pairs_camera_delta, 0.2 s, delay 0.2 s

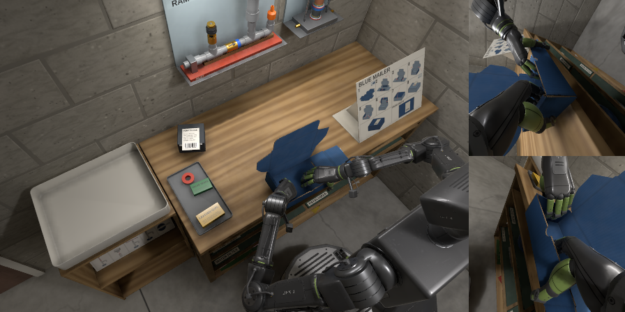R 350 132 1319, -8 48 87, -98 -18 1, 96, tips 15 -8 123, 21 106 124, 4 106 125, -12 107 122, -28 105 102. L 186 155 1271, -26 8 96, -86 43 -27, 24, tips 15 -27 125, 21 -67 125, 4 -67 126, -13 -67 121, -27 -69 110. Base. Camera 1990, 0 -51 -86

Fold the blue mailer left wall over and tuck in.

R: position x=+6 y=+7 z=+15 rotation rx=-0.9 ry=+3.2 rz=-3.0 thumb thumb_x=+0 thumb_y=+0 thumb_z=+0 index index_x=+0 index_y=+0 index_z=+0 middle middle_x=+0 middle_y=-6 middle_z=+3 ring ring_x=+0 ring_y=-1 ring_z=+0 little little_x=+0 little_y=+0 little_z=+0 | L: position x=-19 y=-18 z=+26 rotation rx=+11.9 ry=-5.3 rz=+3.8 grip=-7 thumb thumb_x=+0 thumb_y=-4 thumb_z=-1 index index_x=+0 index_y=+3 index_z=+0 middle middle_x=+0 middle_y=+3 middle_z=-1 ring ring_x=+0 ring_y=+3 ring_z=+0 little little_x=-1 little_y=+3 little_z=+0 | base forward=+0 left=+0 turn_left=+0.0
